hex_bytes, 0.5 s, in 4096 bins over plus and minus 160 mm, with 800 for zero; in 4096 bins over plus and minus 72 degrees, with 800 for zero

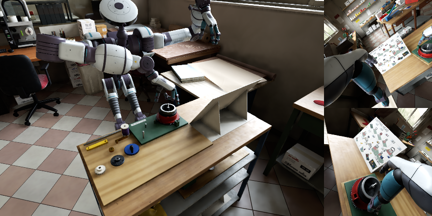R 30 588 943, 2 100 -1, 96 -2 -29, 79, tips 21 -9 153, 21 125 154, 9 54 93. L 307 323 1308, 0 100 0, -49 0 87, 119, tips 21 14 152, 30 -130 154, 6 -130 154. Base. Camera 746, 0 56 83, 100 0 0

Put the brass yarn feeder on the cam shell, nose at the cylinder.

3CA4989277D496194B9578048D38087FC7197FF800800800800800800800800800000800800800800800800800800800800800800
